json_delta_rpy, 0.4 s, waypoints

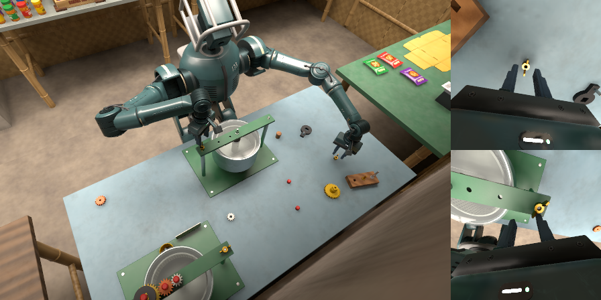R 316 -207 253, 0 -1 -100, 44 -90 1, 40. L 599 393 44, 0 0 -100, -93 -37 0, 32. Base. Camera 839 -468 1061, -45 32 -84, 53 85 5

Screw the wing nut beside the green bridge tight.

{"right": {"position": {"x": 28.4, "y": 14.6, "z": 0.0}, "rotation": {"roll": 0.2, "pitch": 0.3, "yaw": 9.2}}, "left": {"position": {"x": 0.0, "y": 0.5, "z": -0.5}}, "base": {"forward": 0.0, "left": 0.1, "turn_left": 0.0}}
